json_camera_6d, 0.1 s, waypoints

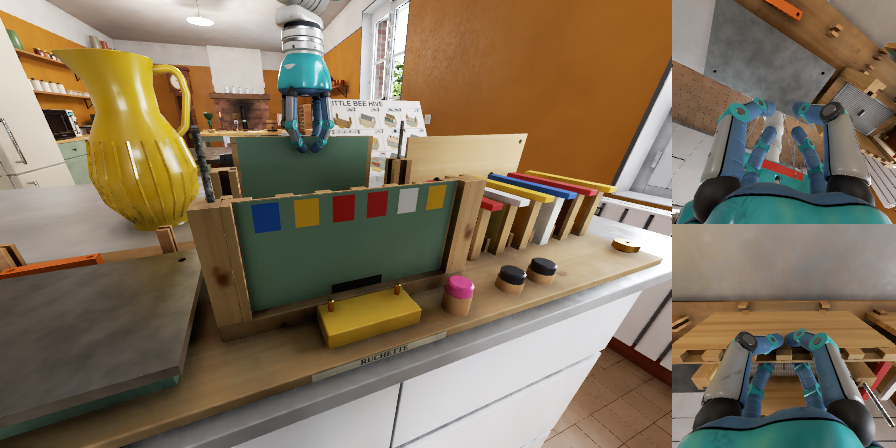R -49 -135 411, 0 91 41, 90 18 -40, 11, tips 0 -10 122, 11 0 122, 0 14 123, -14 0 122. L -258 -118 140, -1 91 41, -7 -41 91, 30, tips 0 22 123, 22 0 123, 0 -22 123, -22 0 123. Base. Head -17 24. Camera 209, 0 -91 -41
{"right": {"position": [-0.049, -0.135, 0.411], "rotation": [0.440, -0.370, 0.818, 0.898, 0.184, -0.400], "gripper": 0.011, "thumb": [0.000, -0.010, 0.122], "index": [0.011, 0.000, 0.122], "middle": [0.000, 0.014, 0.123], "ring": [-0.014, 0.000, 0.122]}, "left": {"position": [-0.258, -0.118, 0.140], "rotation": [-0.997, 0.025, -0.071, -0.075, -0.414, 0.907], "gripper": 0.030, "thumb": [0.000, 0.022, 0.123], "index": [0.022, 0.000, 0.123], "middle": [0.000, -0.022, 0.123], "ring": [-0.022, 0.000, 0.123]}, "base": [0.000, 0.000, 0.000], "head": [-0.300, 0.419]}

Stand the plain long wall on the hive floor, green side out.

{"right": {"position": [-0.049, -0.187, 0.386], "rotation": [0.432, -0.372, 0.821, 0.902, 0.182, -0.392], "gripper": 0.001, "thumb": [0.000, 0.012, 0.105], "index": [-0.022, 0.000, 0.094], "middle": [0.000, -0.021, 0.095], "ring": [0.019, 0.000, 0.095]}, "left": {"position": [-0.257, -0.118, 0.139], "rotation": [-0.997, 0.025, -0.071, -0.075, -0.415, 0.907], "gripper": 0.030, "thumb": [0.000, 0.022, 0.123], "index": [0.023, 0.000, 0.123], "middle": [0.000, -0.023, 0.123], "ring": [-0.022, 0.000, 0.123]}, "base": [0.000, 0.000, 0.001], "head": [-0.298, 0.419]}
